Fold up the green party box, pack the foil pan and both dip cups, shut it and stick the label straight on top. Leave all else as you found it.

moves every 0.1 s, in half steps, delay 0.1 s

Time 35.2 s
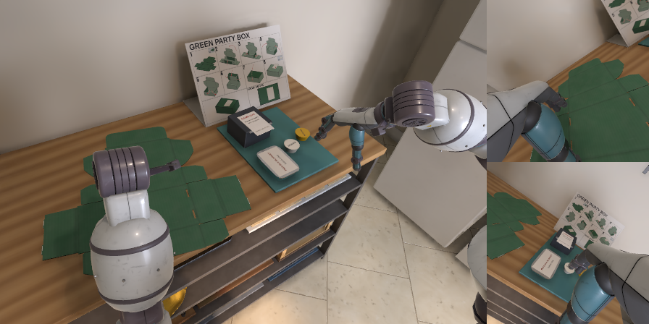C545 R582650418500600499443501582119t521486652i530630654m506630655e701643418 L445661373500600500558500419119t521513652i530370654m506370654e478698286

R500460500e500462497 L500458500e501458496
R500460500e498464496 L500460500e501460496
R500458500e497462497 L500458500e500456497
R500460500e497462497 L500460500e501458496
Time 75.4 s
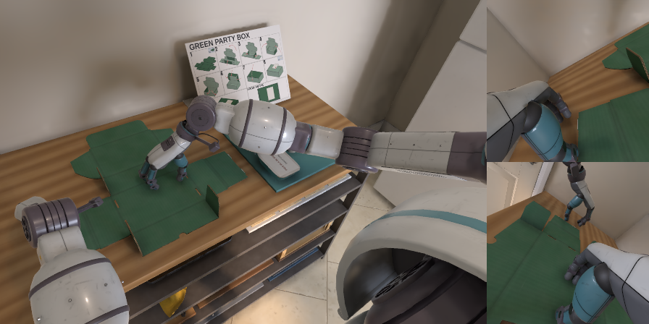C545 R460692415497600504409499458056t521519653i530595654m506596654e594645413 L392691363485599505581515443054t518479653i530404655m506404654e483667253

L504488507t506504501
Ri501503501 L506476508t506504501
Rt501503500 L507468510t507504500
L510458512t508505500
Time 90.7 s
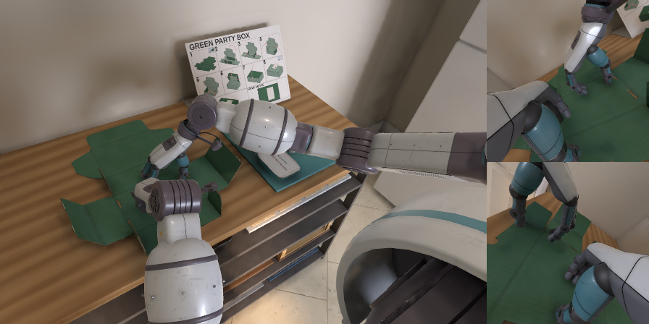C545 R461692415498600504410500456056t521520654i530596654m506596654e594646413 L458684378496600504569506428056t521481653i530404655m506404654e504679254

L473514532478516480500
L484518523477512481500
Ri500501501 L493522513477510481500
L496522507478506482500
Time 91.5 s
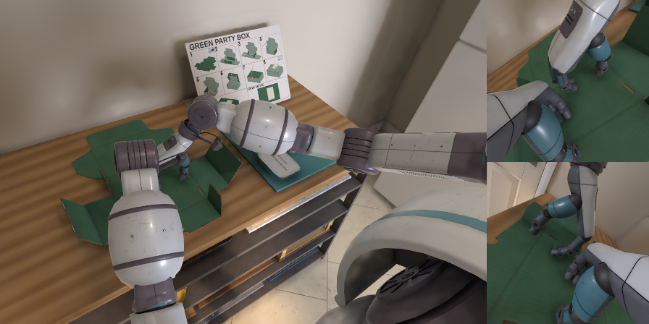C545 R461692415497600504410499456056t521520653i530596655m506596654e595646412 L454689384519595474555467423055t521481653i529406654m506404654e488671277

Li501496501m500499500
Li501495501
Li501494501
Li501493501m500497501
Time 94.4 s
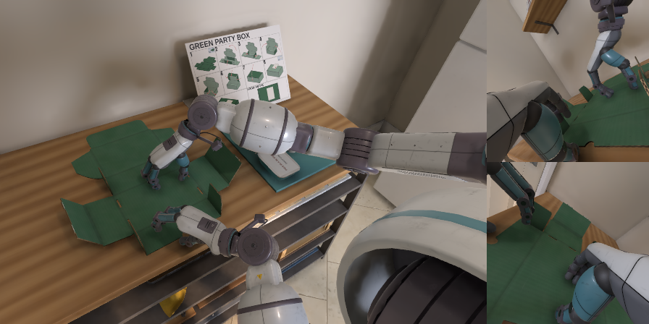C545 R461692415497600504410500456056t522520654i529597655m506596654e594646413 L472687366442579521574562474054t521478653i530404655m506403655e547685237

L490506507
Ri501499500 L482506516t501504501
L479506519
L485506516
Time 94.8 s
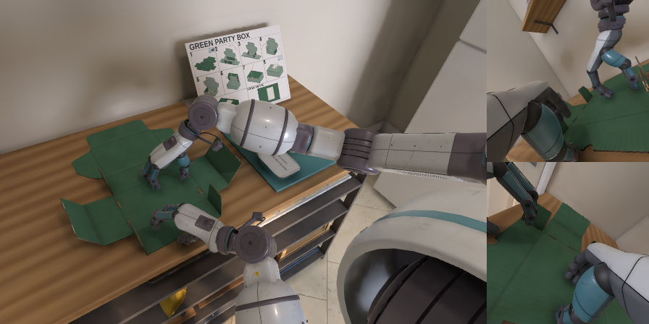C545 R461692415497600504410499456057t522520653i530597655m506596654e595646413 L470686368442579521574561474054t521479653i530404655m506403655e546686239

L492504509t502504500
Rt501503500 L493502504
L493498504
L496490504t504502500
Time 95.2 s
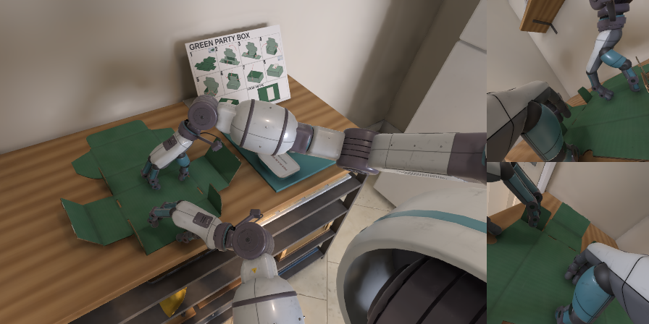C545 R461692415497600504410499456057t522519653i530597654m506596654e595646413 L469686369442579520575561474058t519482653i530404655m506403655e545686241

Ri500498500 L496480504t504500500
L493472507t504498500e489502515
L489468512499500499500t500497500e484504523
L485464516497500494500e467504532
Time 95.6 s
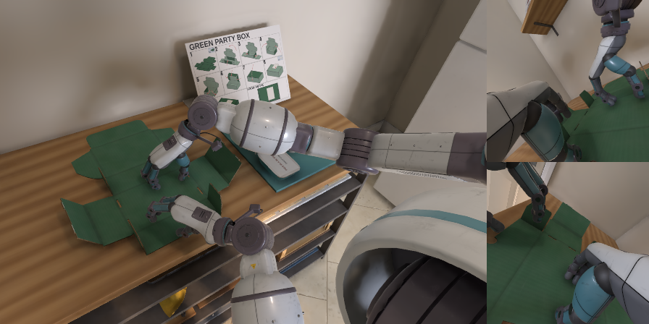C545 R461692415497600504410499456057t522519653i530597654m506596654e594646413 L468681370442579520574561474059t523483653i530404655m506403655e544687243

Rt500504500 L478464523495498487500t498498500e438502540
Rt500504501 L471468528494498483500e430500555
L466472534492500479500e444502571
L463480539491500475500e459502582
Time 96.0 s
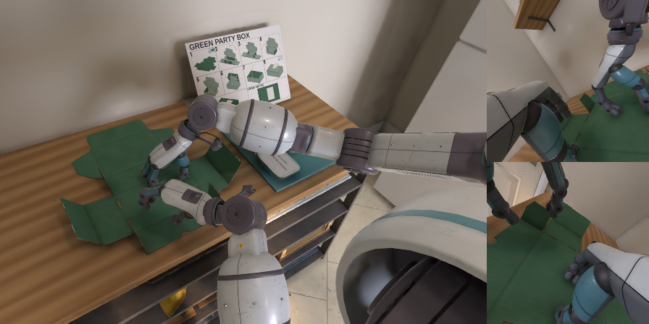C545 R461692415497600504410500456057t522519653i530596654m506596654e594646413 L463673375450585517580553473057t522481653i530404655m506404655e533687252

L463484542491502475500e462498585
L465490541492504479500e463494575
L471494534494506483500e468494555
Rt500504499 L480490525495510487500
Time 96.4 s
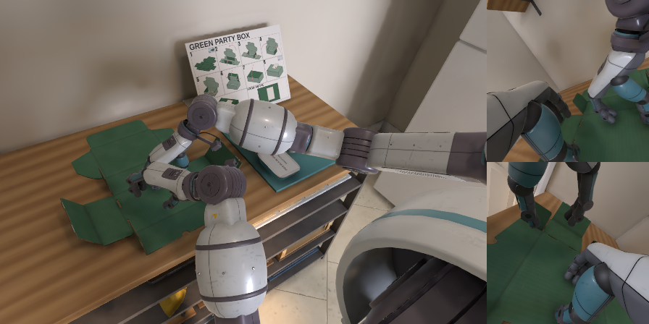C545 R461692415498600504410500456056t521520654i530596654m506596654e594646413 L457671383465593512587537468057t522481653i530404655m506404655e524687269

L493486504497514492500
Ri500498500 L511488483498516493500
L526498464500518494500
L531516449497520494500
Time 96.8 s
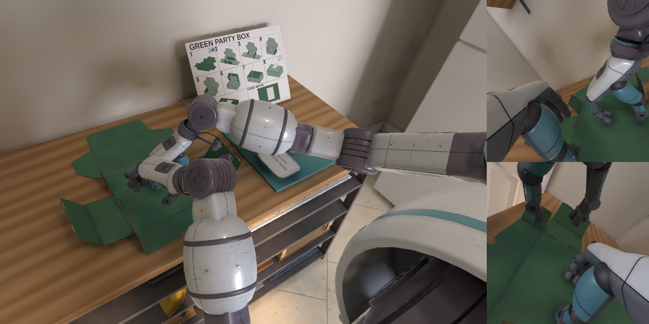C545 R461692415498600504410500456057t521519653i530596654m506596654e594646413 L458668383473595514585531458057t522481653i530404655m506403655e519686271

Ri501497501 L529536445496522493500
L522552450496522493500e501488402
L509558467494520489500e489484421
L493552490492518488500e473484461
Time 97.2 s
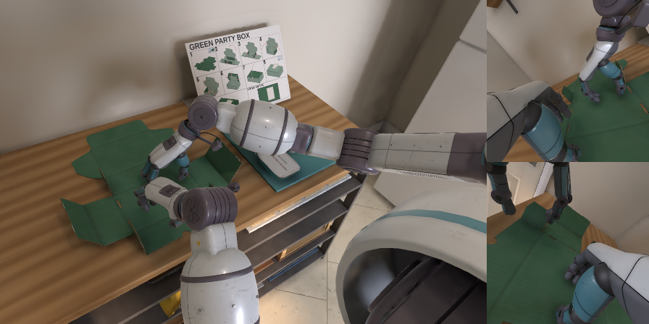C545 R461692415497600504410499456056t521520653i530596655m506596654e595646413 L464676371479597514579525444057t522481653i530404655m506404655e520685252

L477538516490520485500
Ri500498500 L464524535484522482500
L456508547481522479500
Ri500498499 L458506548481520479500
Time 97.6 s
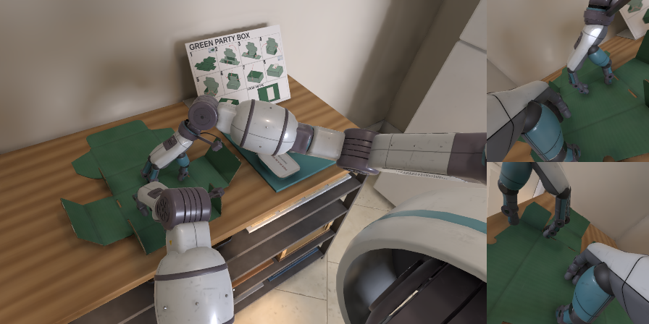C545 R461692415497600504410499456055t521521653i530596655m506596654e595646412 L460683375492599507571511430057t522481653i530404655m506404655e510681251

L467510541480518481500
Rt501502500 L476514532477516481500
L482518522477512481500
Ri501498500 L491520513477508481500
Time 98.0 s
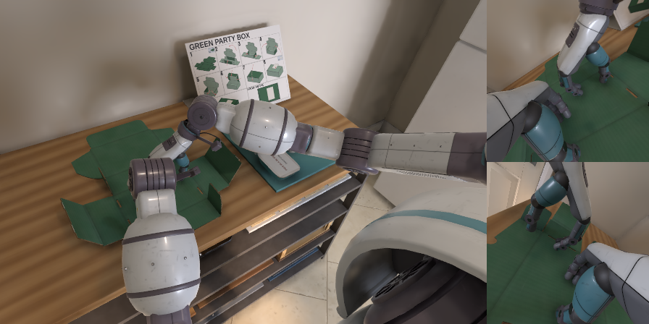C545 R461692415497600504410499456055t521521653i530596654m506596654e594646413 L454685383507599490561488422057t522481653i530404655m506404655e495676266

L497522509478506482500
L496522507481504485500
L495520506485500489500
L496520504488500492500
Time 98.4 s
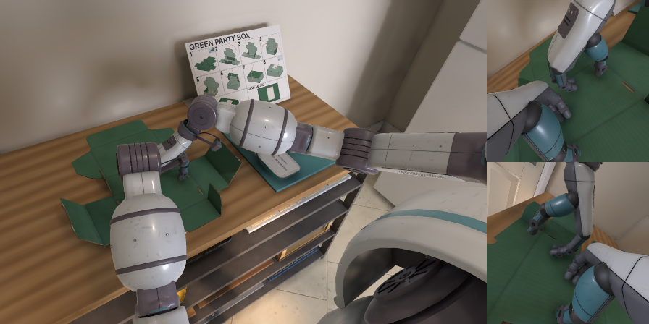C545 R461692415497600504410500456055t522521653i530596654m506596654e594646413 L454689384518595475555470423056t522481653i530405654m506404655e489672276

Rt500501500 L499522501491500495500
L500522497i500497501
L501522496i500495501
Rt501500501 Lm500497500
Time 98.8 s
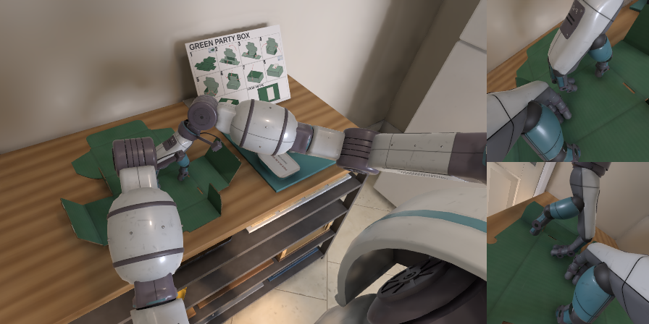C545 R461692415497600504410499457055t521521653i530597654m506596654e594646412 L453689384520594473555466424054t522481653i530407654m506406654e488671279

Li500494501
Rt501499501i500497501 L501516496496500499500i500493502
L503504494497498500500m500497501
Rt502499500 L509482487507494510500i500492502
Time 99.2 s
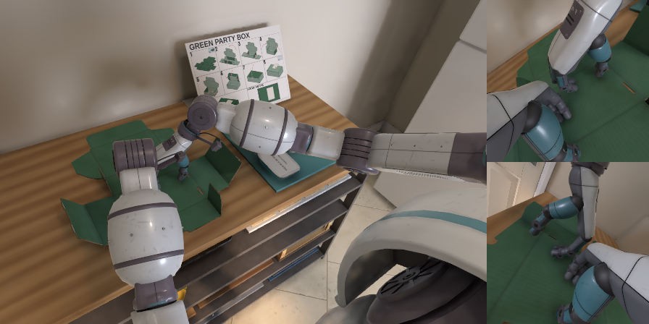C545 R461692415497600504410500456055t520521654i530595655m506596654e594646412 L453689384520595474555467423055t522481653i530406654m506404654e488671279

L515456478526488525500m500500501
Ri501500500 L522434471538482535500i500500499m500501500
L526432467539480537500i500504499
L528450461537476537500i500504499
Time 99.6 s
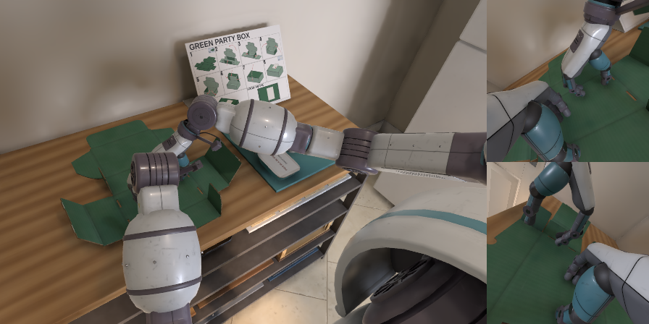C545 R461692415497600504410499456055t521520653i530595655m506596654e594646413 L457678380502600496567495426058t522481653i530401655m506403655e494675267

Rt502499500 L532474454532470538500
Ri499500500 L539492449528464540500
Ri499500500 L541494448528462540500
Ri500501500 L538500453525466537500
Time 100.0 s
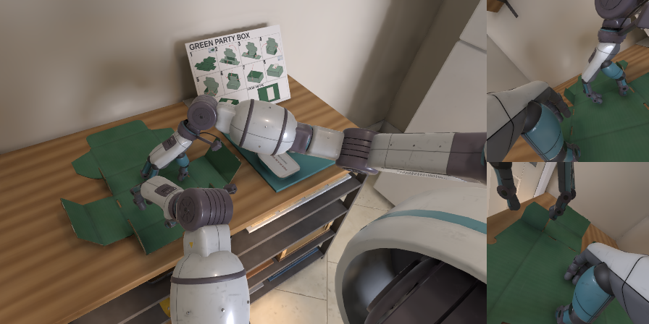C545 R461692415497600504410499456055t521520653i530595655m506596654e594646413 L463672370473595517578532446057t521481653i530403655m506403655e513682249

Ri500501500 L533510465521470533500
L528526482514478526500
L523542499508486518500
L516552509505490513500e552504494
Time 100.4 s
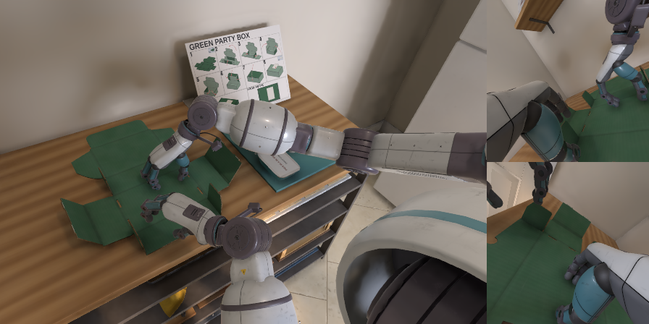C545 R461692415497600504410499456055t521521653i530596654m506596654e594646413 L468674364449583522577555468057t521481653i530404655m506403655e538685238

Rt502498501 L515554511503490511500e528502496
L513548509503492508500e508498494
L507536507502496504500
Ri500501500 L500526506
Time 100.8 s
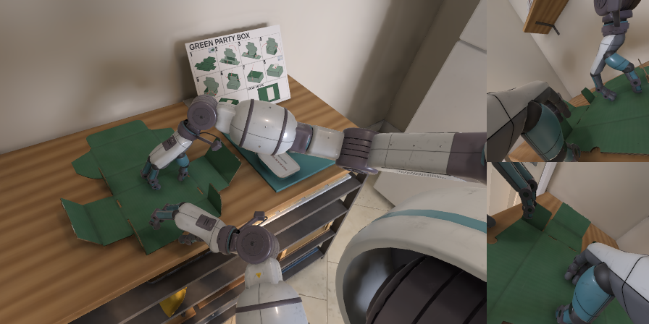C545 R461692415497600504410500456055t521521653i530596654m506596654e594646413 L471684366442579521574562474057t521481653i530404655m506403655e545685237

Ri499501500 L497522503
L497514503
hold
Rt502497501
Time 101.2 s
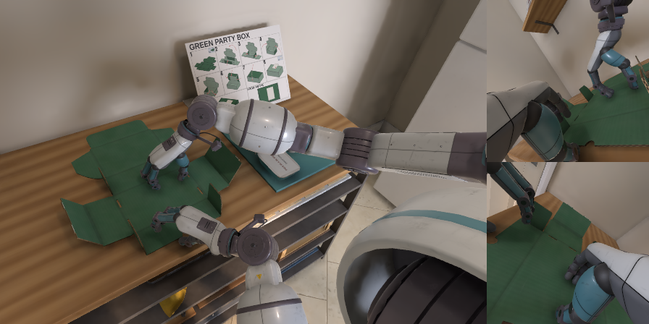C545 R461692415498600504410500456055t521521653i530596654m506596654e594646412 L472687366442579520574562474054t521478653i530404655m506403655e546685237

Ri500501501
Lt500503500
Rt502496500 L492506509t500504500
L482506519
Ri500502500 L480504522t500505501
L485504516t501505501
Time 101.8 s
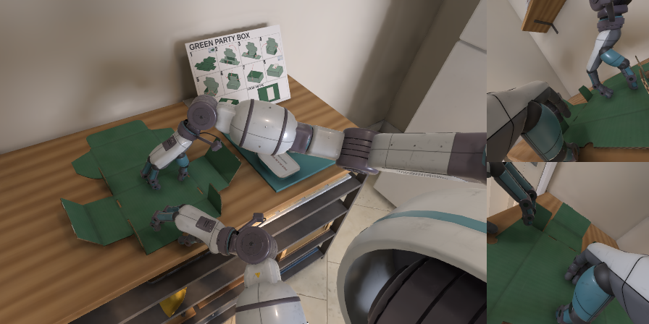C545 R461692415497600504410499456055t521521653i530595655m506596654e594646412 L470687368442579520575561474055t521478653i530404655m506403655e545686239

L492504509
Rt502496500i500503500 L495502506
L495496506
L496488504t503503501e493502504
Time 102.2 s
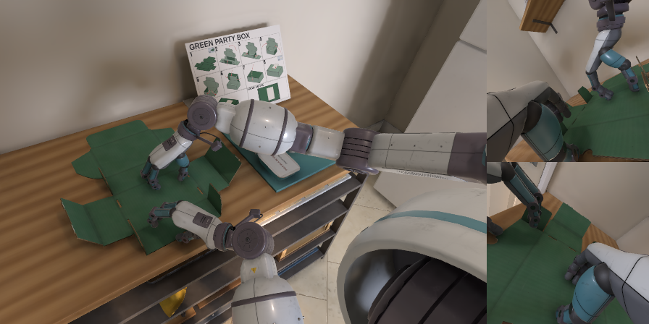C545 R461692415497600504410499456055t521520653i530596654m506596654e594646412 L469686369442579520575561474057t520481653i530404655m506403655e544686241

Ri500503501 L497480506e490502507
L496474507t504499500e492502512
L491466513500500497500t503496500e489502523
Rt502496501 L486462517498500493500t504494499e484506537
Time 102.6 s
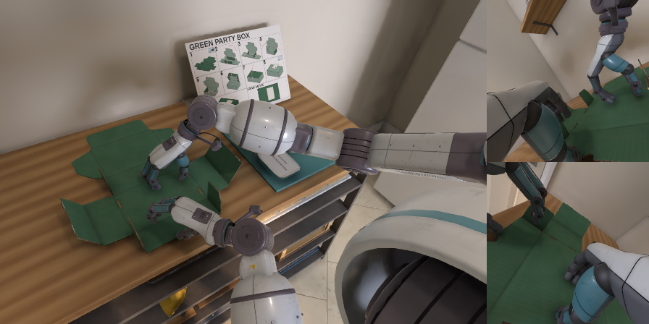C545 R461692415497600504410499456056t521520653i530595655m506596654e594646413 L468682370442579520574561474063t520486654i530404655m506403655e542687243

L478462523497498489500t504492499e463506548
Ri500504500 L471468531494498483500t505490499e433502558
L463468539492500479500t505489499e425498569
L460476542492500476500t506489500e442498583
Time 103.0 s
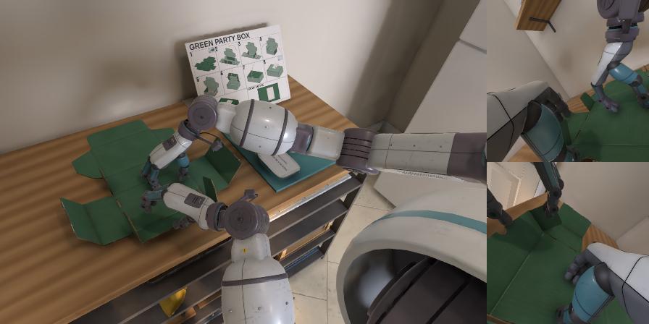C545 R461692415497600504410499456056t522520653i529596655m506596654e594646413 L465674374448584518579555473062t519486653i530404655m506403655e534687252

L459484544492500476500t507489500e459498585
Ri501502501 L462492544494502478500t507490500e466496578
L467494538495504482500t507491500e467494559
Ri502502501 L477494528495508487500
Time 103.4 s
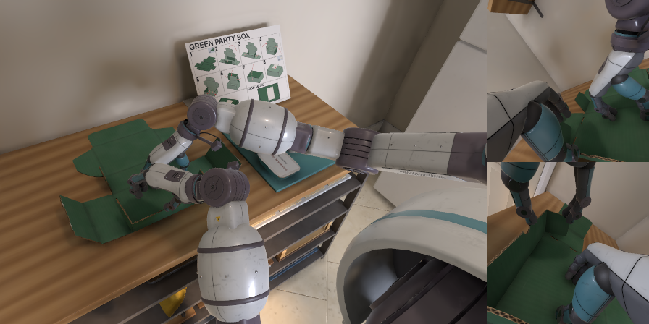C545 R461692415497600505410500456056t521520653i529597655m506596654e594646413 L458670382464592513587538469056t521480653i530404655m506403655e523687269

Ri502502500 L492490509498512493500
L511486485500516494500t503496500
Ri501502500 L526496464498520496500t501499500
L532514448498522496500t497505500
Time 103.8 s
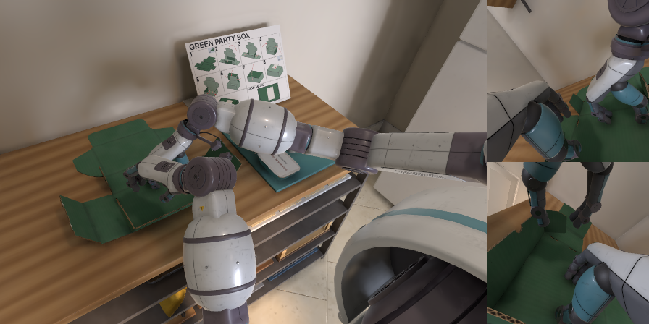C545 R461692416497600504410500456057t522520653i530597655m506596654e594646413 L457668384472595513586531460050t526474653i530404655m506403655e518685271

L531536444498522493500t496506500
Ri501500500 L522552450495520490500t496505500
L509556467493520490500e489484427
L493550490491520489500e470482459
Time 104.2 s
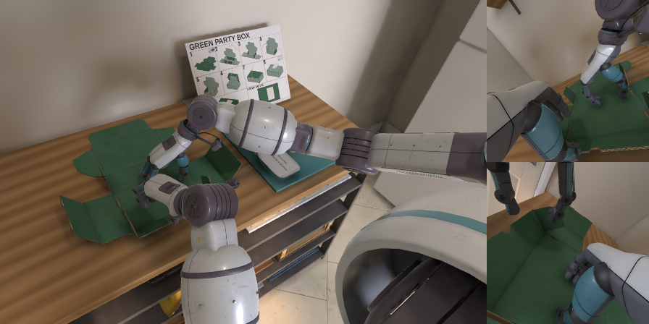C545 R461692415497600504410500456057t521520653i530598655m506596654e594646413 L464675373478596515580526446055t522479653i530404655m506403655e519684252

Ri500499501 L475538515488518483500e449484502
Rt502497500 L463522537485520481500
L461510548482522481500
L461506548480522481500
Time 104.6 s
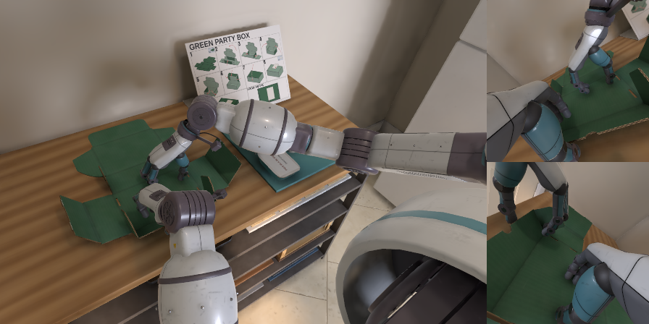C545 R461692415497600504410499456057t521519653i530597655m506596654e594646412 L460683374490599509573513432057t521481653i530404655m506403655e509681251

Ri500499500 L466510542478518480500
L473514532478514480500t500498500
L482518522477512481500t500497500
Rt502498501 L489522515477510481500
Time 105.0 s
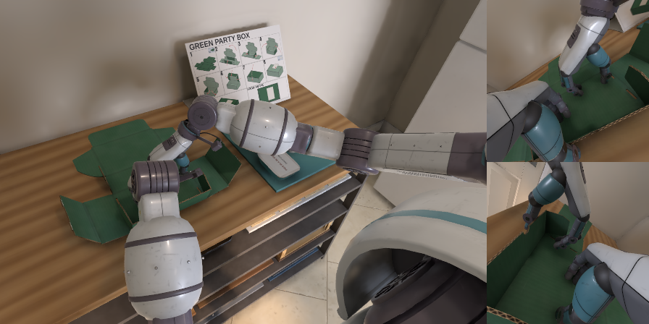C545 R461692415497600504410499456058t521519653i530597655m506596654e594646412 L454685382505600493563491423059t521482653i530404655m506403655e494675266

Rt502499501 L495524509478506482500t500496500
Ri500498500 L496524507481502485500
L495522509484500488500t500496500
L496520507488500492500t500496500
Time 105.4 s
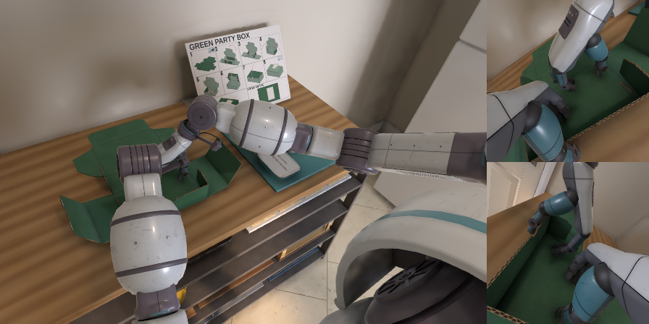C545 R461692415497600504410499456057t521519654i530597655m506596654e594646412 L454689383517596477556471422058t521482653i530404654m506403655e489672275

Rt503499500 L499524501491500495500t500496500
Lt500496500m500499500
Lt500496500i500496501
Ri501497499
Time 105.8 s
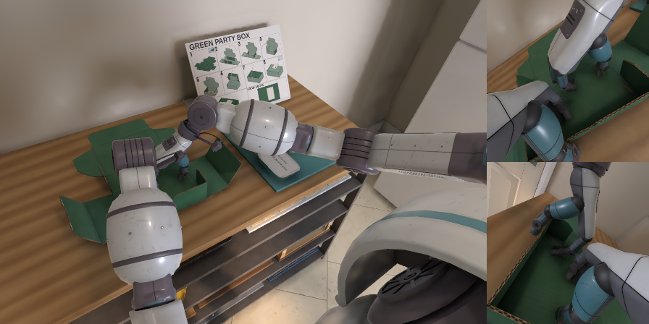C545 R461692415497600504410499456057t521520653i529597655m506596654e594646412 L453689384520594473555466424054t521481653i530407654m506405654e487671279

Lt500496500i500495502
R512506514497498497500t502503500i501495500m500497500 L501522499m500498501
R529478533491494495500t501504500m500495500 Li501494502m500498501
R542462555484490491500t500504500i500496500m500495500 Li501493502
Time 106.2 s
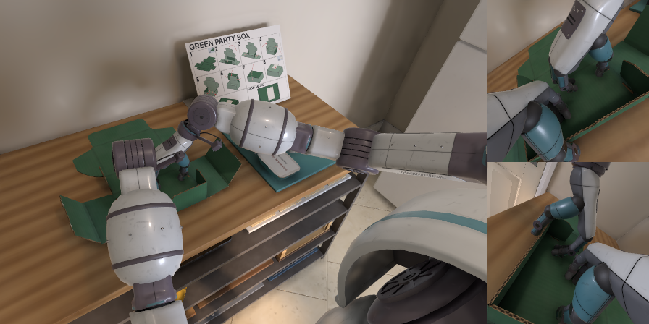C545 R462692415498600504411500455055t521521653i530596654m506595654e594646413 L453689384520594474555467423053t521479653i530407654m506405654e487671278

R542464569478486488500t499504500i500495500m500495500 Lt500498500i501491501m500497501
R527488574475486485500t500504500i500495500m500495500
R500506571478488485500t500504500i500496500m500495500 Li500490501
R478512567483490486500t500504500i500495500m500495500 Li500490501
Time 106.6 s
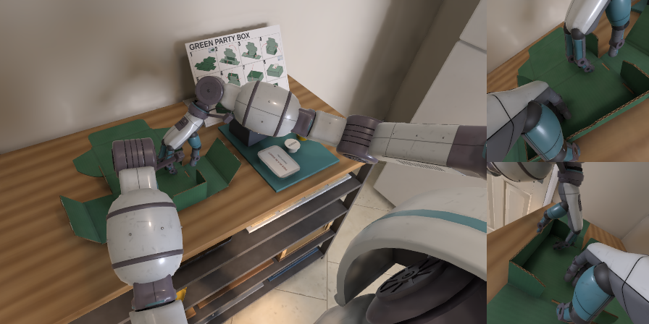C545 R471686428506599490415500447043t521526653i530589654m506588654e593639418 L453689384520594474555467423053t522479653i530407655m506404655e487671278

R473514552485494489500t500504500i500496500m500495500 Lt500499500i500489501m499497500
R476514538487498491500t500504500i500496500m500495500 Li501488501
R478514529490500490500t500504500i500495500m500495500
R482508522494500492500t500504500m500495500 Li501487501
